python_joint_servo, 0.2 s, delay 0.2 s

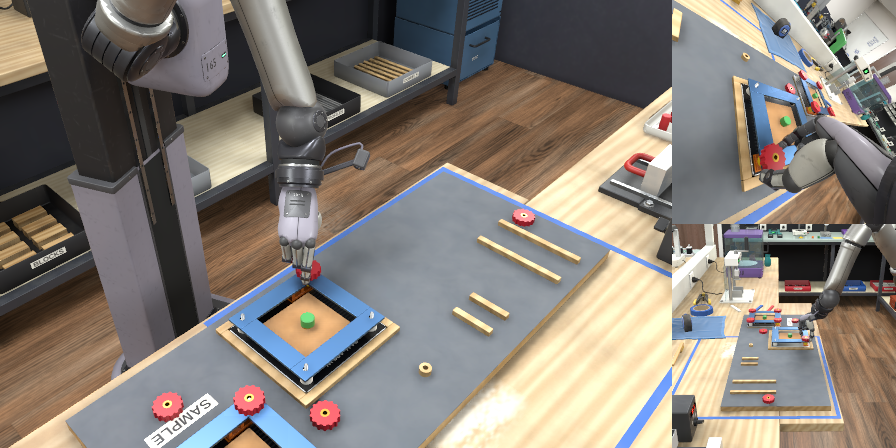R joints 145 6 -8 124 92 33 -35, 418 -307 61, 0 0 -100, 27 -96 0, 23, tips 13 13 105, 13 59 106, 6 38 52, -8 36 47. Torso joints 778. Camera 690 -921 660, -28 74 -61, 94 35 0
arm.servo_j([2.529, 0.111, -0.147, 2.166, 1.613, 0.576, -0.611])
arm.gripper.move(0.023)
arm.move_thumb(0.013, 0.013, 0.105)
arm.move_index(0.013, 0.059, 0.106)
arm.move_middle(0.006, 0.038, 0.052)
arm.move_ring(-0.008, 0.036, 0.047)
torso.move(0.778)

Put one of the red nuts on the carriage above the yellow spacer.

arm.servo_j([2.506, 0.111, -0.109, 2.121, 1.668, 0.605, -0.650])
arm.gripper.move(0.036)
arm.move_thumb(0.013, 0.003, 0.105)
arm.move_index(0.013, 0.072, 0.106)
arm.move_middle(0.006, 0.037, 0.056)
arm.move_ring(-0.008, 0.035, 0.050)
